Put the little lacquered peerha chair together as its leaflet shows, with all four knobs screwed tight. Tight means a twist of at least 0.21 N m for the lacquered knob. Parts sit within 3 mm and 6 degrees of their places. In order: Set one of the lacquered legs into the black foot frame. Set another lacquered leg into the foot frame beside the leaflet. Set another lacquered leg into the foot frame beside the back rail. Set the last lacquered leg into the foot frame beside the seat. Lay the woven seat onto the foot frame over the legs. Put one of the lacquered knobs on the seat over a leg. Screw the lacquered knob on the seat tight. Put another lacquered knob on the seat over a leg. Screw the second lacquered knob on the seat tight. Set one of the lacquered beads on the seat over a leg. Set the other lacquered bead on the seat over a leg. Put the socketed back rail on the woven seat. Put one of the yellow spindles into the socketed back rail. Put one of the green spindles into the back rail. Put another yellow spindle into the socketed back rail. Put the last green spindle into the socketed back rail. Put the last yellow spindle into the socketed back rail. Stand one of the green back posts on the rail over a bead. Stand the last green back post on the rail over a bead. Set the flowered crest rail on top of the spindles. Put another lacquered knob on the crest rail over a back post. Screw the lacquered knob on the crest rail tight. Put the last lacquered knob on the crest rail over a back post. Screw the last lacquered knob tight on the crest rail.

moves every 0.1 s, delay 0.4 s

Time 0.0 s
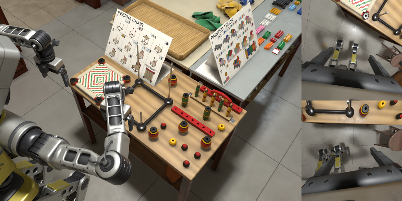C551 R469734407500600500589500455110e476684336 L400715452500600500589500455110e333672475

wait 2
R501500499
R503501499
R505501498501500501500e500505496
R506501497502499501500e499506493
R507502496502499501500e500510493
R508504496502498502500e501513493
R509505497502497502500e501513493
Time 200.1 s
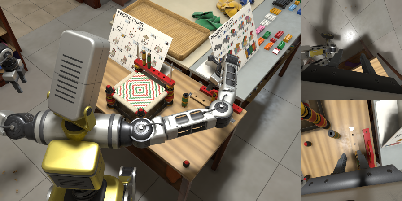C551 R583757474481597517566500575034e567703397 L350741465500600500502500600054e312699405

R500500500
hold
hold
R499511501
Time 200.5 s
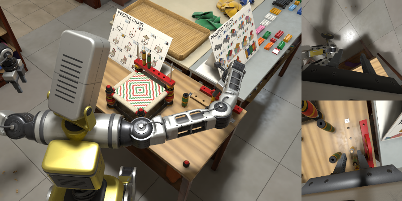C551 R587762472481597517566500575034e567704398 L350741465500600500502500600054e312699405

R498523503
R498531503
R497530503
R497524502
R498516501500501500500
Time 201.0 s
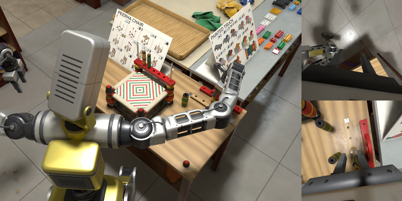C551 R586766473481597517566500575034e567705399 L350741465500600500502500600054e312699405

R500508500
R500502500500500500500
hold
hold
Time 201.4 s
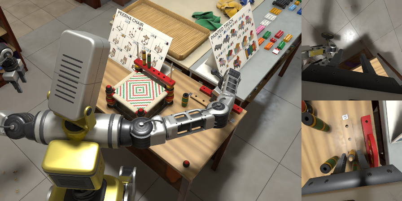C551 R585777474481597517567500574034e566708401 L350741465500600500502500600054e312699405

R500500500500500500466
hold
hold
hold
R500498500
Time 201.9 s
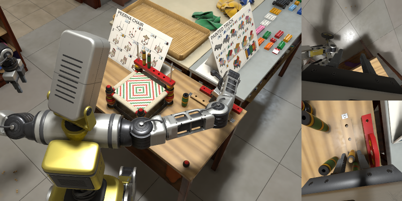C551 R585777474481597517567500574026e566708401 L350741465500600500502500600054e312699405

R498488501
R494476502
R482467506e503488494
R471462509e501487496
R464460511e500488499
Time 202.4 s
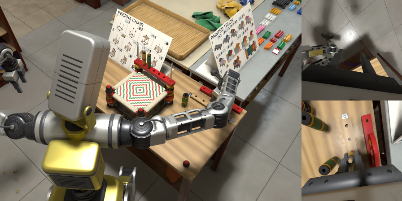C551 R585775474481597517567500574018e566708400 L350741465500600500502500600054e312699405

R462461511e499489501
R461461512e498490506
R461461512
R461462512
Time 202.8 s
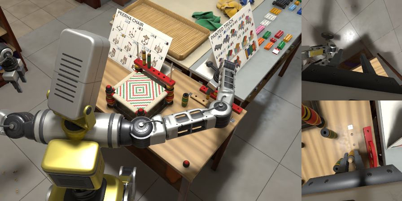C551 R574760477481597517567500574018e567703398 L350741465500600500502500600054e312698404

R461462512
R461462513
R460463513
R457467513e488482522
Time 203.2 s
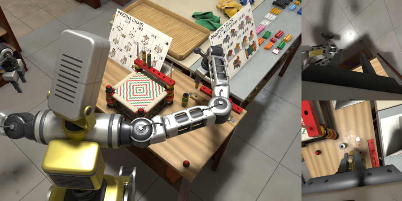C551 R558744482481597517567500574018e565699401 L350741465500600500502500600054e312698405

R454473514
R451483515
R449493516
R449502516
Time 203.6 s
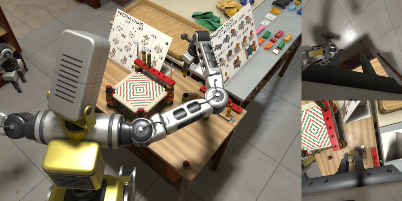C551 R541728488481597517567500574018e561692409 L350741465500600500502500600054e312698405

R451507515e482494524
R461508512e485495518
R474505508
R488503504
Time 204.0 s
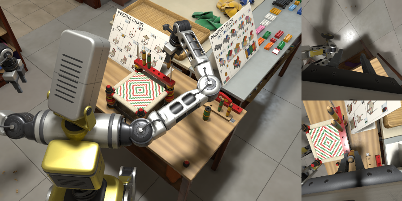C551 R520724494481597517567500574018e555688420 L350741465500600500502500600054e312698405

hold
R500500500
hold
hold
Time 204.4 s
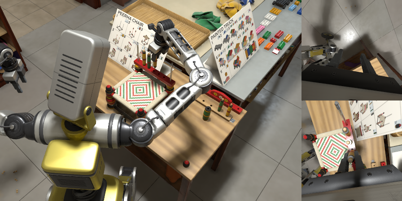C551 R507726498481597517567500574018e550687426 L350741465500600500502500600054e312699405

hold
R500506500
R500513500500499501500
R500514500
R500511500
R499508500
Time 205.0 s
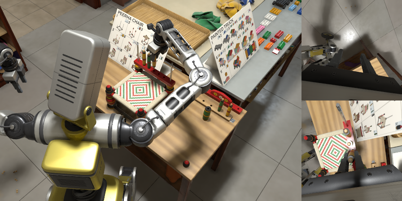C551 R507727498481597517567500574018e550687426 L350741465500600500502500600054e312698405

R500507500
R500507500
R500507500
hold
